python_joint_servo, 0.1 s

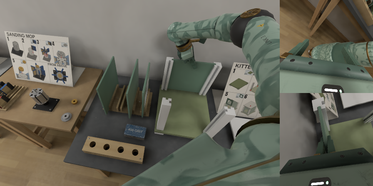R joints 90 50 -120 58 117 -109 -4, 438 -565 1051, -38 -45 -81, -76 65 -1, 9. L joints -45 36 -1 77 -57 49 -119, 110 351 786, 54 -57 -62, -41 -82 40, 110. Torso joints 483. Base. Head -30 51. Camera 93 -38 1515, 55 -31 -78, -50 -87 0
right.servo_j([1.571, 0.865, -2.092, 1.008, 2.043, -1.911, -0.067])
right.gripper.move(0.009)
left.servo_j([-0.780, 0.620, -0.026, 1.346, -0.989, 0.858, -2.077])
left.gripper.move(0.110)
torso.move(0.483)
base.move(0.000, 0.000, 0.000)
head.move(-0.522, 0.889)

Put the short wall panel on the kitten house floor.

right.servo_j([1.558, 0.858, -2.091, 0.998, 2.039, -1.904, -0.071])
right.gripper.move(0.000)
left.servo_j([-0.780, 0.620, -0.026, 1.345, -0.989, 0.859, -2.078])
